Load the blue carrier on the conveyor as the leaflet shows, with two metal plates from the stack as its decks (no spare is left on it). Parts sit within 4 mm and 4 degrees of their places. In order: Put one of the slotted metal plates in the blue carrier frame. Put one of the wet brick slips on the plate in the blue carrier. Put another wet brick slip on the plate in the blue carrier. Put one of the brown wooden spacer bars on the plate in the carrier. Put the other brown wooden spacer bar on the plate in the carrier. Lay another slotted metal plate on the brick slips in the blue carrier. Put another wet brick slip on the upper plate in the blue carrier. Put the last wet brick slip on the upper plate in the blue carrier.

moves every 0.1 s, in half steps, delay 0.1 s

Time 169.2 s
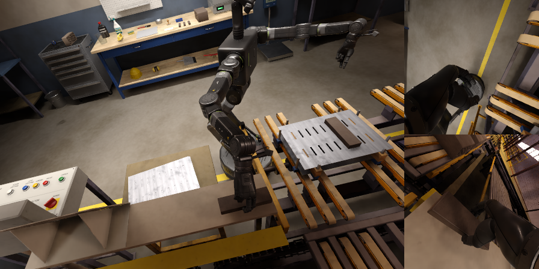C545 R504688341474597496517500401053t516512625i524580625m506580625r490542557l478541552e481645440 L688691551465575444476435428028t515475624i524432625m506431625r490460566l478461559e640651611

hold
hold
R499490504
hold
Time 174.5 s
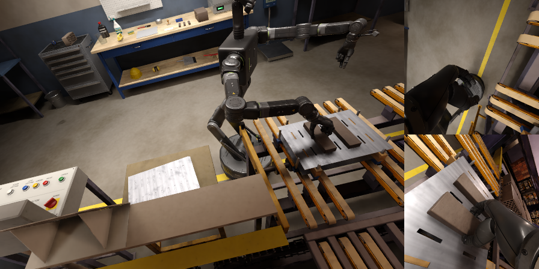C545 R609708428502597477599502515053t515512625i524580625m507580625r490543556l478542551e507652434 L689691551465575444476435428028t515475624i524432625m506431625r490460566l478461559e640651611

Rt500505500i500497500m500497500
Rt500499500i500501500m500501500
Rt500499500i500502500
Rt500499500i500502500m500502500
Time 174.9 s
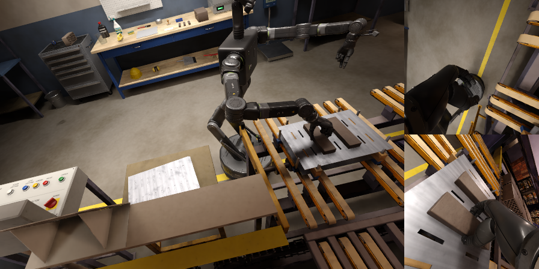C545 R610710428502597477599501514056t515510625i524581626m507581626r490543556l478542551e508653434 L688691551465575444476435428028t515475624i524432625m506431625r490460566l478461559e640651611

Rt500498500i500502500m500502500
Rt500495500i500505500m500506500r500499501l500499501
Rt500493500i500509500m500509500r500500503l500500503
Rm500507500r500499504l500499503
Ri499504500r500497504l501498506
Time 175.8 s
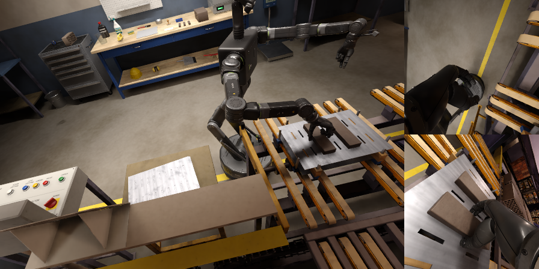C545 R609710428502597477599502514074t515502625i524591626m507591626r490540564l478540558e508653434 L688691551465575444476435428028t515475624i524432625m506431625r490460566l478461559e640651611

Rr500500502
hold
R499490503
R499480503l501500500
R499460503
R497438505
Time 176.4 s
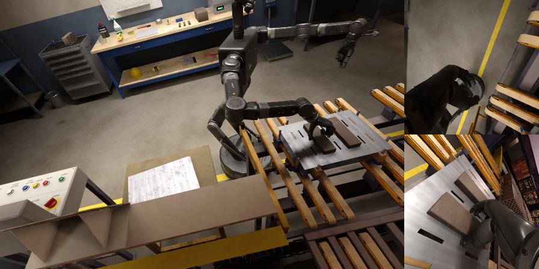C545 R609709428502597477599502514074t515503625i524591626m507591626r490540566l478539559e508652434 L689691551465575444476435428028t515475624i524432625m506431625r490460566l478461559e640651611

R488422510
R474418517
R453420523
R434424531
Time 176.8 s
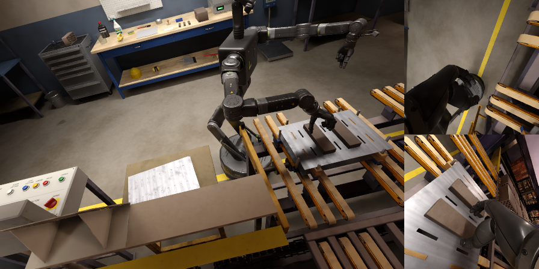C545 R607696429502597477599501514074t515503625i524591626m507591626r490540566l479539559e505649434 L689691551465575444476435428028t515475624i524432625m506431625r490460566l478461559e640651611

R427428535
R430436537
R444450530
R463466522
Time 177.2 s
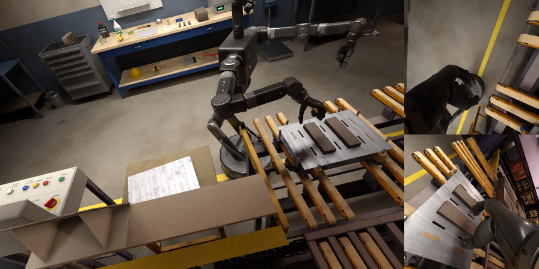C545 R594682435502597477599501514074t515503625i524591626m507591626r490540566l479539559e493646436 L688691551465575444476435428028t515475624i524432625m506431625r490460566l478461559e640651611

R479480513
hold
hold
hold
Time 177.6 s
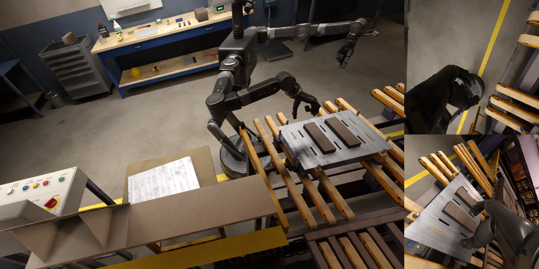C545 R589678438502597477599501514074t515503625i524591626m507591626r490540566l479539559e489645437 L689691551465575444476435428028t515475624i524432625m506431625r490460566l478461559e640651611

hold
hold
hold
hold
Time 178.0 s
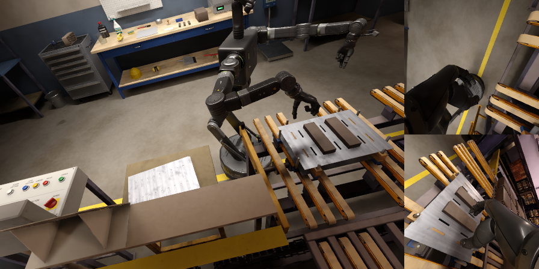C545 R589678438502597477599502514074t515503625i524591626m507591626r490540566l479539559e489645437 L688691551465575444476435428028t515475624i524432625m506431625r490460566l478461559e640651611

hold
hold
hold
hold
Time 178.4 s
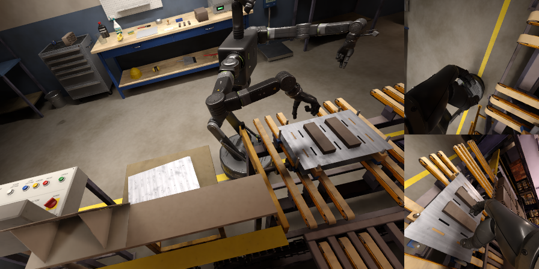C545 R589678437502597477599502514074t515503625i524591626m507591626r490540566l479539559e489645437 L688691551465575444476435428028t515475624i524432625m506431625r490460566l478461559e640651611

done
